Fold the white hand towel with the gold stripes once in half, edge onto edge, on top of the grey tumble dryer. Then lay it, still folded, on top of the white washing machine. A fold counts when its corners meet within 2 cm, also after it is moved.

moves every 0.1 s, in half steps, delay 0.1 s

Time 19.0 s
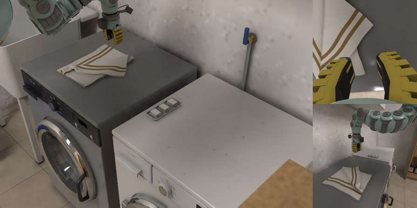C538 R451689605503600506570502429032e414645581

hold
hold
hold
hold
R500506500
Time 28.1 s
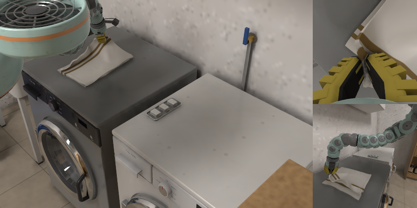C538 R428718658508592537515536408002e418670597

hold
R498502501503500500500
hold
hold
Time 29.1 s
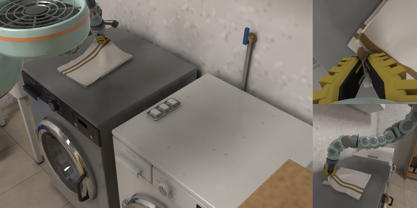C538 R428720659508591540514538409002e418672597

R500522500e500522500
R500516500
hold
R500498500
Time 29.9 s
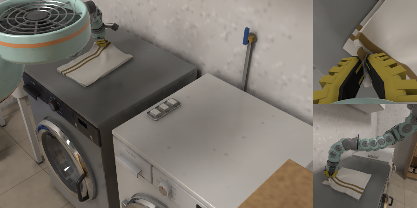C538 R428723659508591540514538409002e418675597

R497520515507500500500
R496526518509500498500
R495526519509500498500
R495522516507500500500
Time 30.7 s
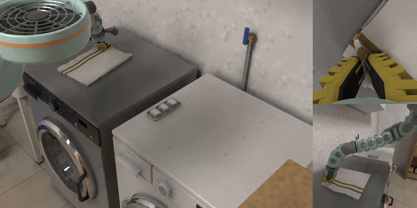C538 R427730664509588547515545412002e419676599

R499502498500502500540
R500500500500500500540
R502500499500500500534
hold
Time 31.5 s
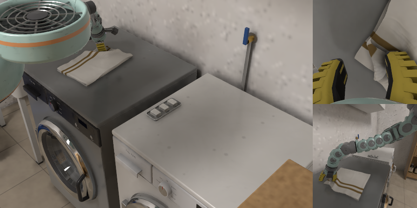C538 R427729665509588547515545412051e419676599

R500482503512500499500
R499482518514500499500
R500490533513500497500
R502498542510500497500
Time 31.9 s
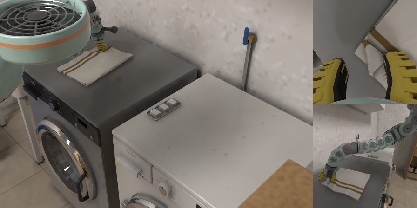C538 R427727667510584554516552416044e417678597

R500506540509500498500
R504514528507500500500
R500522513
R500526503
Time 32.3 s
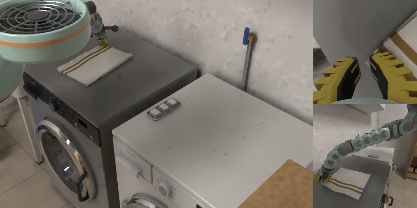C538 R427728674511580559516557419014e419671604

R500522500
R500514500
R498514494499502498500e494508499
hold
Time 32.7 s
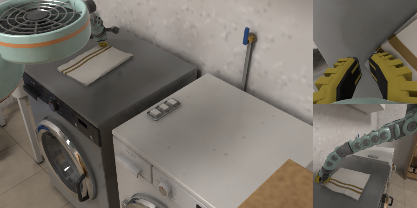C538 R427730675510580559516557420013e416673606

R500512493
R495498494
R494484489498498501532
R495474481497498502500e524472482
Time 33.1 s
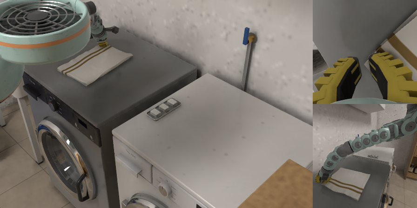C538 R427729674511581558516556419013e417672606

R496470475496500501500
R498470468494500502500
R499470463491500502500
R502466453488500501500
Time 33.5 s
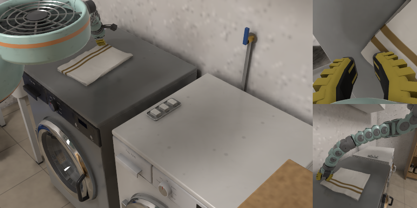C538 R426724669510583555516554417029e421665602

R500474457488500501500
R502490476
hold
R499500498
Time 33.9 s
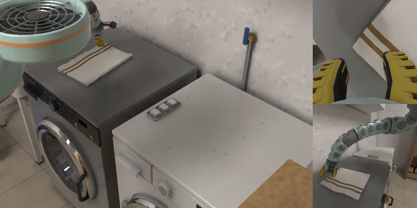C538 R426720662510586550516549414047e424657598

hold
hold
hold
Re502514496
R498500501e504526489
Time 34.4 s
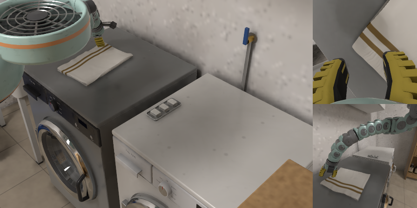C538 R426720662510586550516549414047e424657598

R498498501
hold
R501496504
hold
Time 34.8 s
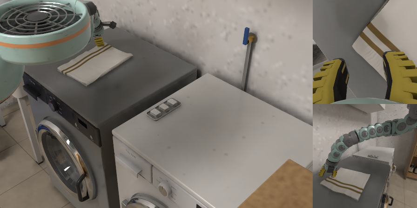C538 R426720662510586550516548414047e424660597

Re487556483
Re481564479
R506502495e479554483
Re480534490
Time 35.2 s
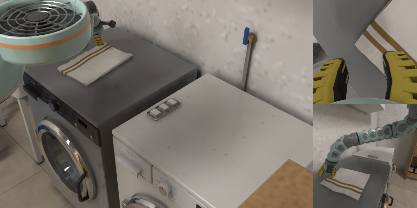C538 R425719662509586550516548414047e422666595

R502500503502500499500e480526497
R498502501e480524500
R499502498500500500531e482520499
R510500487494498499500e492512496
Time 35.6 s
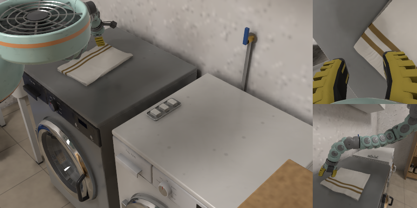C538 R426720662510586550515548414047e418673594

R524502469486494498500e505504494
R538502451478490497500e509502488
R546504435470488498500e518498491
R554502426468486497500e525494491
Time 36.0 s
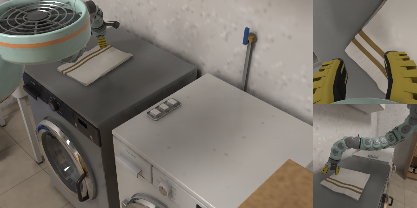C538 R431720656509590542520540411053e418675593

R559502419465484497500e524498492
R561502415468484497500
R560504411474484499500
R564504406482486499500
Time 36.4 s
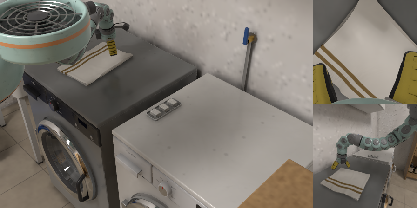C538 R442720639507597521530518406078e422675590

R564504406484486499500
R564506406486486498500
R567504406489486496500
R564504406492486493500
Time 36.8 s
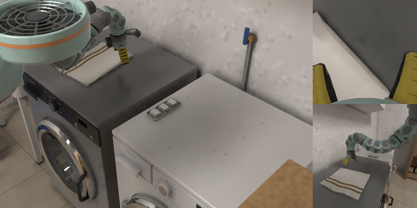C538 R456721619505599511539508408078e425678585

R564506406497486492500e513504467
R564504406498486491500e517500467
R564504406497486492500e526502468
R564504406497486492500e537506466
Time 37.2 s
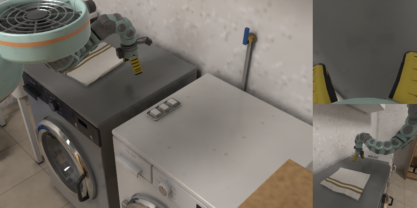C538 R469722599509599509549504413078e428679578

R565502404496486495500e545504463
R564502406495486496500e550502459
R563504408493486498500e554502456
R563504408493486500500e562498450
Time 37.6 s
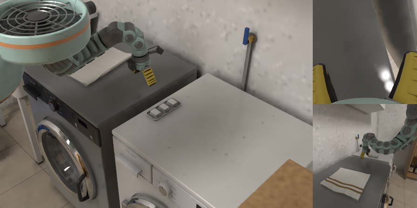C538 R483722579511599508557500418078e437680570

R563504408494486505500
R563500414495488506500
R558502421493488508500
R548502431495490509500
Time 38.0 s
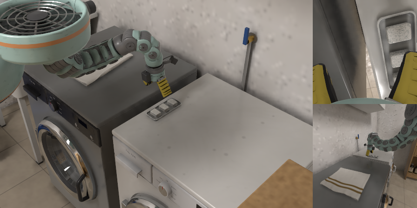C538 R496723560508600504565498424078e452680557

R537500444496492508500e546476435
R522500463498494504500e526478455
R509500485
hold
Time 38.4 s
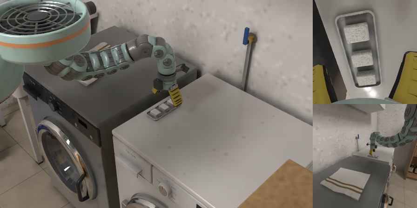C538 R504724547502600500570499429078e463677544

hold
R501502504
R507516520505500496500
R514530532508502494500
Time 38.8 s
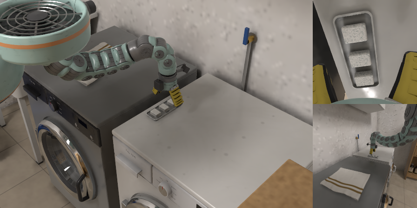C538 R505724547502600500570499429078e463677544

R512542529506502495500
R510544520505500496500
R505538509
R502524503
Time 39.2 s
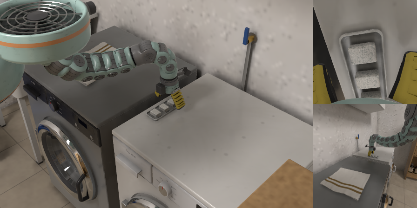C538 R507732552505600504570500429078e464680543

R500512500
hold
hold
R500500500500502500469
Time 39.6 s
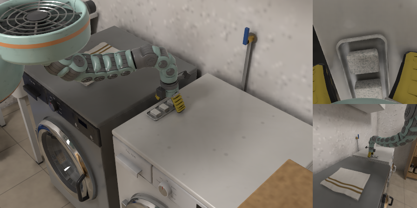C538 R507736552505600505570500429078e464682542

hold
R500500500500500500500
hold
hold
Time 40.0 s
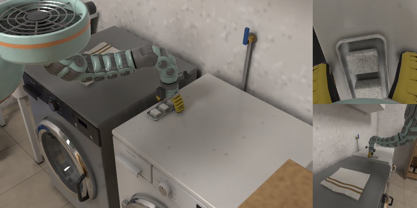C538 R507735552505600505570500428070e464682542

hold
hold
hold
hold
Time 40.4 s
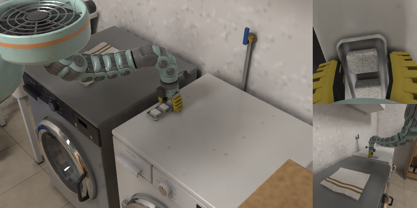C538 R508735552505600505570500428055e464681542

hold
R492502493500500500492
R485502487
R475502477
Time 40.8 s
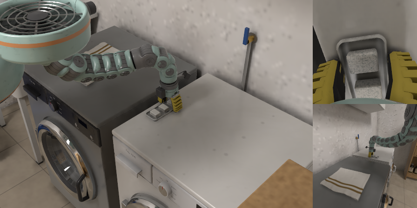C538 R507735552505600505570500428054e464682542

R468502469
R461502462
R455502454
R449504451e461512512
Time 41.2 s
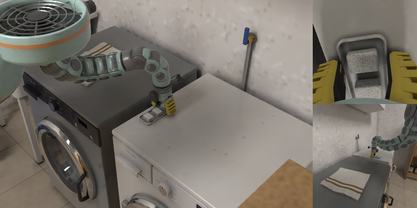C538 R499735545506600506570500428054e457685545

R452502451497500500500e466502511
R452502454e470498510
R453504455
R460504460
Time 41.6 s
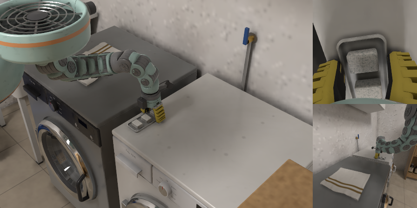C538 R490735536506600506570500429054e449686548

R467502467
R475502474
R482504483498500501525e493498500
R490504490e497492502
